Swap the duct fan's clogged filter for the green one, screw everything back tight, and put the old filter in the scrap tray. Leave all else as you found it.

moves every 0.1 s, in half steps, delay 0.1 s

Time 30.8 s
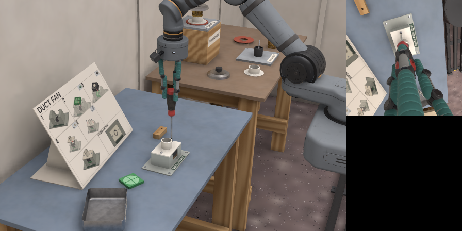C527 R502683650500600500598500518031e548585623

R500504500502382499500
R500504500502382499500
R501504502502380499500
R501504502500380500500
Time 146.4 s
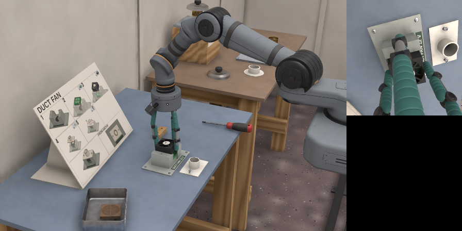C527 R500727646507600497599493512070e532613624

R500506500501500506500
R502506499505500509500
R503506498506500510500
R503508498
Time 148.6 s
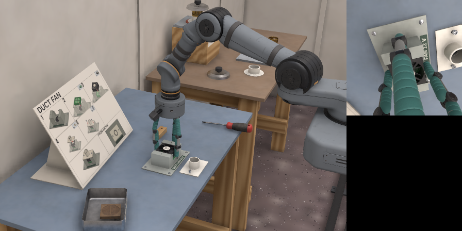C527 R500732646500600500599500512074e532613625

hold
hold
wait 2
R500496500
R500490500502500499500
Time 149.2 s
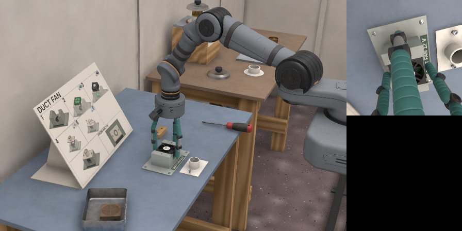C527 R500732646500600500599500512082e532613625

R502478499
R502466499
R502454499500498500500
R505450497500496500472
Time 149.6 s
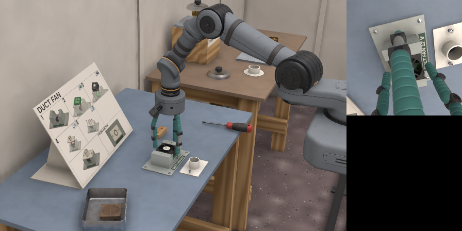C527 R500727646500600500599500512082e533609624

R515450489500488500500
R529458478499478498500
R545474467499468498500
R561492457499460498500
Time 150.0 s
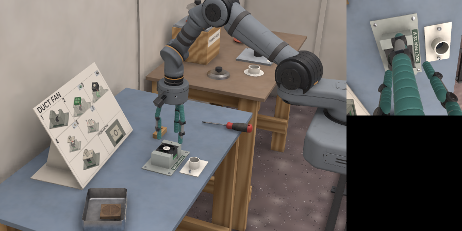C527 R505716643499600501597501524064e538597620

R565514453501456497500
R563530454501458497500
R549542465499468498500
R534546475499476498500
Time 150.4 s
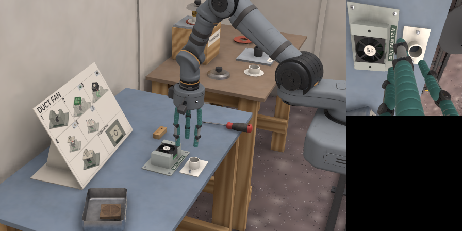C527 R517719634500600501587500550054e540593618

R520544486499484498500
R510536494499490498500
R503522498
R502512499
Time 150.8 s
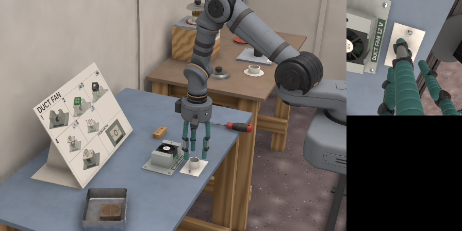C527 R522728631500600501579500561054e538598620

R500506500
R500502500
hold
hold
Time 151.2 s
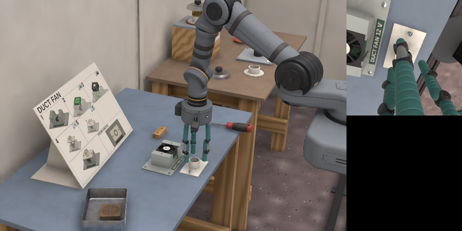C527 R522730631500600500579499561054e537600620

R500506500
R500516500
R498526501
R498530501499498503500
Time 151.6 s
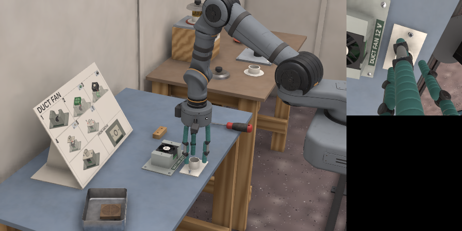C527 R522732631501600500579499561054e536601620

R500526500
R502520499500500500500
hold
R499504498
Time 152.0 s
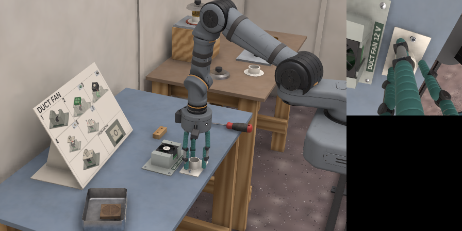C527 R522737631500600500579500561054e535606622

hold
R501500502500500500474
hold
hold
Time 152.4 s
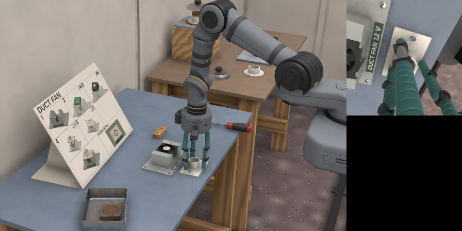C527 R522737631500600500579500561052e535606622

hold
hold
hold
hold
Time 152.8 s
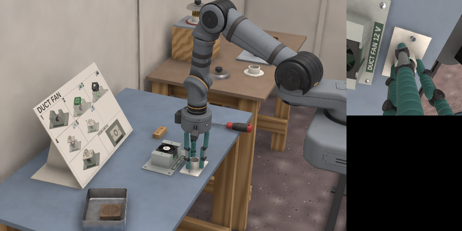C527 R522737631500600500579500561036e535606622

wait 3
R500494500
R498484501
R494468501
R487452505
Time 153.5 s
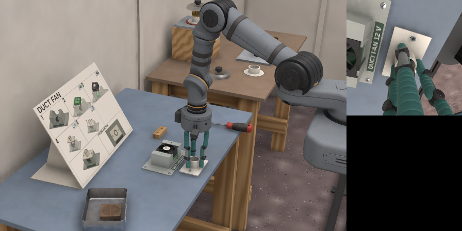C527 R522736631500600500579500561036e535605622

R470438513
R455432522
R440442528500502500500
R432458530
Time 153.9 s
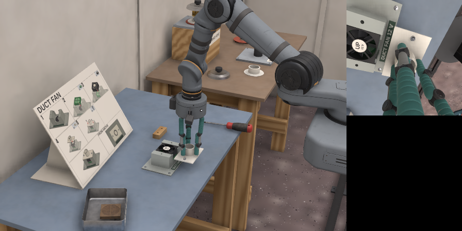C527 R516723633500600500579500561036e538597619

R432478530
R439494526
R457508521
R470512513
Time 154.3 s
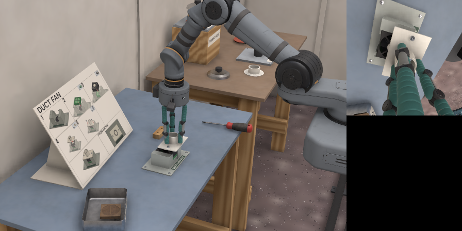C527 R502718639501600500579500561036e535600619

R485512506501502502500
R495510503
hold
hold
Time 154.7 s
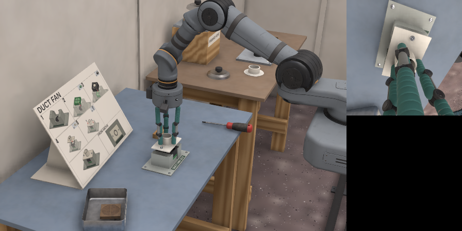C527 R498721641500600500580500560036e533604620

hold
R499502498
R499504498
R500508500
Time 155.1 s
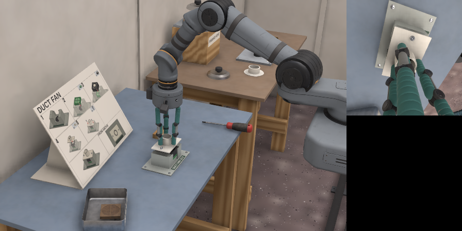C527 R498721641500600500580500560036e533604620

R502510499
R500510500
R500510500
R500510500
